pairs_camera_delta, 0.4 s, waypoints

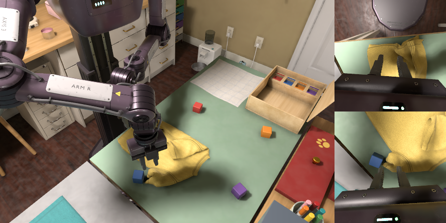R -57 169 777, 3 74 68, 92 -28 27, 30. L -138 40 919, 1 69 72, 77 -47 43, 33. Base. Camera 759, -1 -70 -72

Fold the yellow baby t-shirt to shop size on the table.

R: position x=+22 y=+11 z=-3 rotation rx=-0.4 ry=+3.7 rz=+3.8 | L: position x=-35 y=+21 z=-5 rotation rx=-0.1 ry=-0.1 rz=+0.2 grip=-3 | base forward=+0 left=+0 turn_left=+0.0
